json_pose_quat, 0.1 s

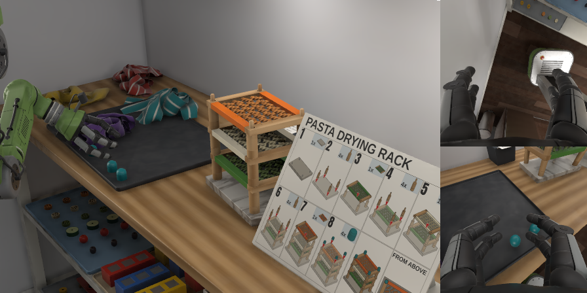R 422 -205 79, 49 -65 -57, -80 -60 0, 44, tips 18 -30 146, 18 30 146, -18 30 146, -18 -30 146. L 246 437 68, 0 0 -100, 0 -100 0, 126, tips 18 74 147, 18 -74 147, -18 -74 147, -18 74 147. Base. Camera -744 -1438 803, 73 55 -41, 58 -81 -5
{"right": {"position": [0.422, -0.205, 0.079], "rotation": [0.207, 0.794, -0.393, 0.414], "gripper": 0.044, "thumb": [0.018, -0.030, 0.146], "index": [0.018, 0.030, 0.146], "middle": [-0.018, 0.030, 0.146], "ring": [-0.018, -0.030, 0.146]}, "left": {"position": [0.246, 0.437, 0.068], "rotation": [0.001, 1.000, 0.000, -0.001], "gripper": 0.126, "thumb": [0.018, 0.074, 0.147], "index": [0.018, -0.074, 0.147], "middle": [-0.018, -0.074, 0.147], "ring": [-0.018, 0.074, 0.147]}, "base": [0.000, 0.000, 0.000]}

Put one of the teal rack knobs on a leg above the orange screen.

{"right": {"position": [0.422, -0.205, 0.075], "gripper": 0.042, "thumb": [0.018, -0.028, 0.146], "index": [0.018, 0.028, 0.146], "middle": [-0.018, 0.028, 0.146], "ring": [-0.018, -0.028, 0.146]}}
